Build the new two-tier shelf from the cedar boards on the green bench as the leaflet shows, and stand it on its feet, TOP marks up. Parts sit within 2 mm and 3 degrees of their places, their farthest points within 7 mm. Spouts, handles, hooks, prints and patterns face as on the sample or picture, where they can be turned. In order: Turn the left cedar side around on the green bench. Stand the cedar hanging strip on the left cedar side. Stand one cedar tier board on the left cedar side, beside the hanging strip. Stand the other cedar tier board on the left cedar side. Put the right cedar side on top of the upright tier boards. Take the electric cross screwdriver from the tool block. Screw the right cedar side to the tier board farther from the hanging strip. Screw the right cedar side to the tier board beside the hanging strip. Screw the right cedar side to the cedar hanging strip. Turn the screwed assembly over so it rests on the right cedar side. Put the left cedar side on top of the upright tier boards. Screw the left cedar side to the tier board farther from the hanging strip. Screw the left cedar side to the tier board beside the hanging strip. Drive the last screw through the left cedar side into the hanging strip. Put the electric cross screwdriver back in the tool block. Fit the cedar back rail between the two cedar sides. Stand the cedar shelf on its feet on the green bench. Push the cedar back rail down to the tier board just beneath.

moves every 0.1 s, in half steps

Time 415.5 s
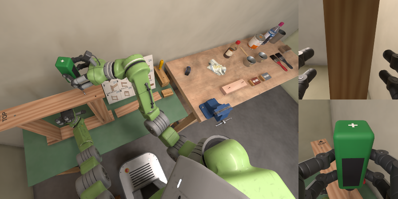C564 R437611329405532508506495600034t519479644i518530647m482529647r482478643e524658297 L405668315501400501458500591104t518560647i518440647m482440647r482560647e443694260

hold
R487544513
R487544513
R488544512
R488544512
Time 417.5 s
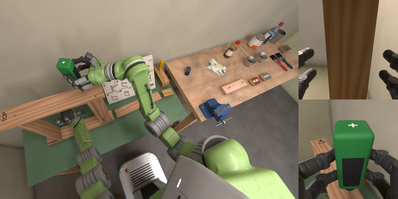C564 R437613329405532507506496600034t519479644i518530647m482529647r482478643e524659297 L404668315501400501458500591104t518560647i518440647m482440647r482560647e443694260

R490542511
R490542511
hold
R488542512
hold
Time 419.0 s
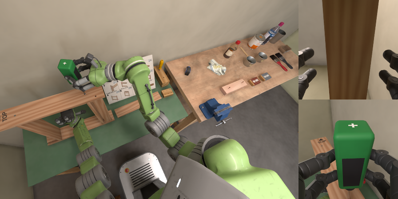C564 R437614329405532507506496600034t519479644i518530647m482529647r482479643e525660297 L404668315501400501458500591104t518560647i518440647m482440647r482560647e443694260

hold
hold
hold
hold
R490542511
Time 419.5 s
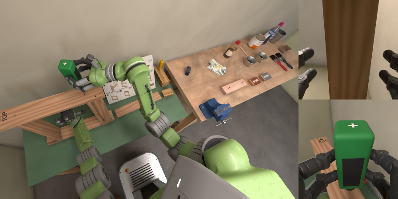C564 R438615329405532507506496600034t519479644i518530647m482529647r482479643e525661297 L404668315501400501458500591104t518560647i518440647m482440647r482560647e443694260

hold
hold
hold
hold
hold
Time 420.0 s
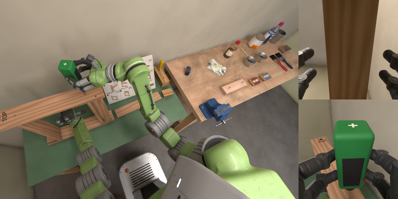C564 R438615329405532507506496600034t519479644i518530647m482529647r482479643e525661297 L404668315501400501458500591104t518560647i518440647m482440647r482560647e443694260

R491540512
hold
hold
R490540511
R490540511
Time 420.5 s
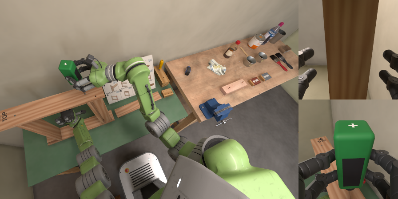C564 R438616329405532506505496600034t519479644i518530647m482529647r482479643e525661297 L404668315501400501458500591104t518560647i518440647m482440647r482560647e443694260

hold
R491540512
hold
R492540510
R492540510
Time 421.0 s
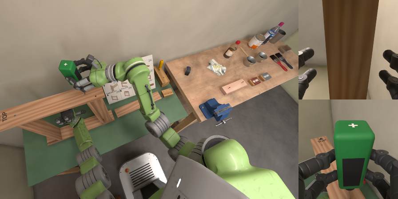C564 R438616329405532506505496600034t518479644i518530647m482529647r482479643e525661297 L404668315501400501458500591104t518560647i518440647m482440647r482560647e443694260

hold
R491540512
hold
R491542512
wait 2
R497520506497506495500
R504494502498506497500
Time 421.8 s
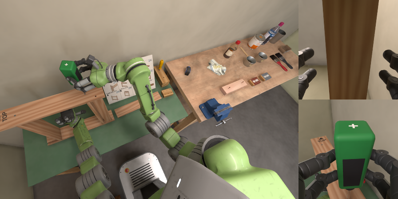C564 R438616329405532506505496600034t518480644i518530647m482529647r482479643e526662297 L404668315501400501458500591104t518560647i518440647m482440647r482560647e443694260

R509458504500506500500
R523424507505504504500
R555426523513502513500
R583458542516500519500
R594490553516502519500e555538535
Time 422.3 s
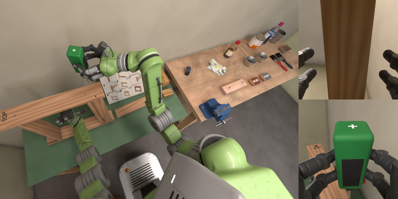C564 R449603336403523510508489599034t518479644i518530647m482529647r482478643e530657301 L403668315501400501458500591104t518560647i518440647m482440647r482560647e444695260

R593508559514504515500
R586524563511504510500
R582532561508506505500
R579538555505508501500
R580542553503510498500
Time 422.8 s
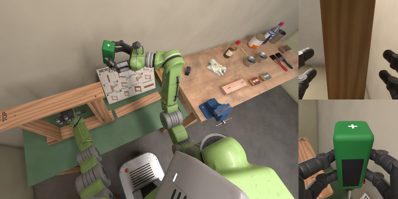C564 R472611353403516517514481597034t518479644i518530647m482529647r482478643e545667306 L404669316501400501458500591104t518560647i518440647m482440647r482560647e444695259

R582548552501510497500
R581550550498510497500
R577554552495512496500
R576556550495512496500
R574558547494512494500
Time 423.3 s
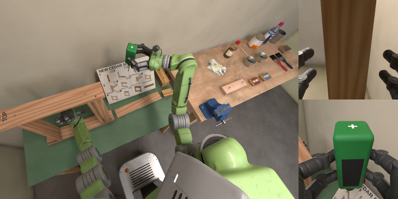C564 R493625367406520527524484596034t518479644i518530647m482529647r482478643e557674305 L404668316501400501458500591104t518560647i518440647m482440647r482560647e444695259

R574558542492512495500
R574560542492512495500
R575560540492512495500
R575562537491514496500
R576566534491514496500
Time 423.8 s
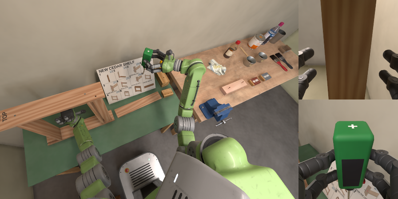C564 R513642379410526536534490593034t518479644i518530647m482529647r482478643e566679302 L404668315501400501458500591104t518560647i518440647m482440647r482560647e444695259

R575566532491514496500
R574566531491514496500
R574566526491514496500e522524494
R574568526492514498500
R574568523493516500500
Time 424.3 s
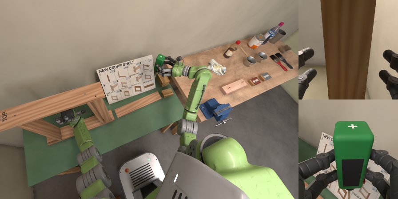C564 R531659387415531543545496589034t518479644i518530647m482529647r482478643e573685298 L404668316501400501458500591104t518560647i518440647m482440647r482560647e444696259

R575568521493516500500
R574568519495516499500
R574570519496518498500
R573570517497518499500
R575568516500520500500
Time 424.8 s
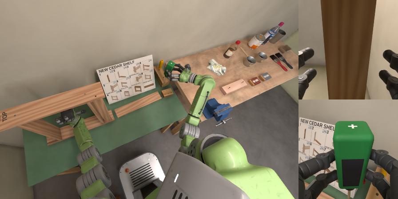C564 R551679393423534554558500582034t518479644i518530647m482529647r482478643e577691293 L404668315501400501458500591104t518560647i518440647m482440647r482560647e444696259

R575566516502522499500
R575568516503522498500
R564574513505520497500
R548578511505516497500
R525568506503510498500
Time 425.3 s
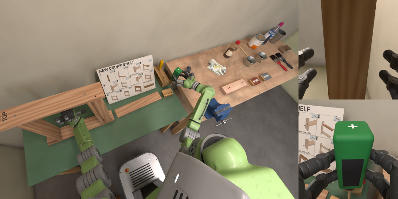C564 R570701399435533569572497570034t518479644i518530647m482529647r482478643e579697288 L404668316501400501458500591104t518560647i518440647m482440647r482560647e444695259

R506552503
R497526499
R498506497
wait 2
Ri500441460m500442461r500550466
hold
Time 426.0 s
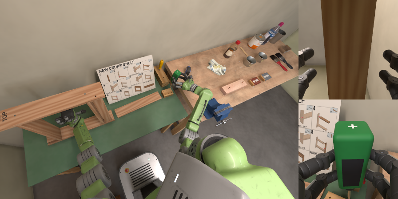C564 R570706399436533569572497569034t518479644i518530647m482529647r482478643e579699287 L404668315501400501458500591104t518560647i518440647m482440647r482560647e444695259

R496496498
hold
hold
hold
R506500490
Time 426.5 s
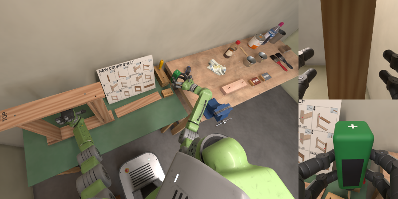C564 R570706399436533569572497569034t518479644i518530647m482529647r482478643e578699287 L404668316501400501458500591104t518560647i518440647m482440647r482560647e444695259

R510506485
R506510487
R502510492
R501508497
R499508498
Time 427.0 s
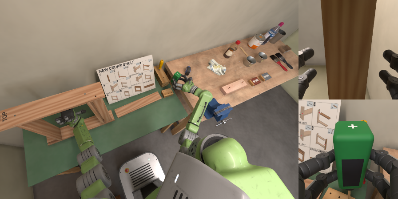C564 R571709398436533569572496569034t518479644i518530647m482529647r482478643e578700285 L404668315501400501458500591104t518560647i518440647m482440647r482560647e444695259

R499508498
R498510497
R498512497498500501500
hold
hold
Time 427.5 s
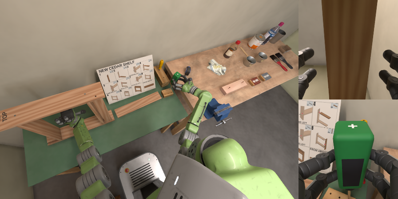C564 R571710398436532569573497569034t518479644i518530647m482529647r482478643e578700285 L404668315501400501458500591104t518560647i518440647m482440647r482560647e444695259

hold
hold
hold
hold
hold
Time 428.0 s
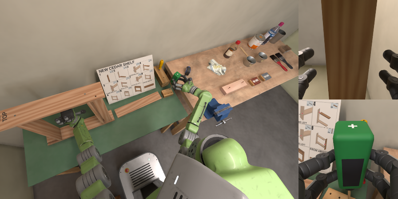C564 R571710398436532569572497569034t518479644i518530647m482529647r482478643e578700285 L404668315501400501458500591104t518560647i518440647m482440647r482560647e444695259

hold
hold
hold
R501494497
R501480497
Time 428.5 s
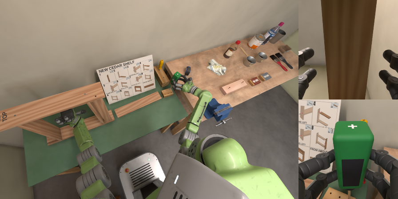C564 R571710398436533569572497569034t518479644i518530647m482529647r482478643e578700285 L404668315501400501458500591104t518560647i518440647m482440647r482560647e444695259

R501464497
R500458496
R500452496
R496446493500498500500
R477442485503488501500
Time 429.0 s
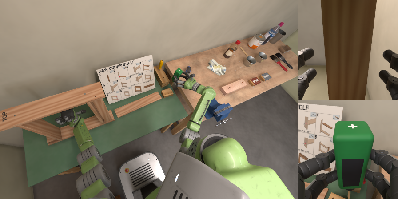C564 R570698397435533568572497570034t518479644i518530647m482529647r482478643e579697287 L404668315501400501458500591104t518560647i518440647m482440647r482560647e444696259

R454446476505478504500
R435456469508470505500
R423464464508466505500
R418458463509466507500
R417446465510466506500t501538478i499441460m499442461r499550465
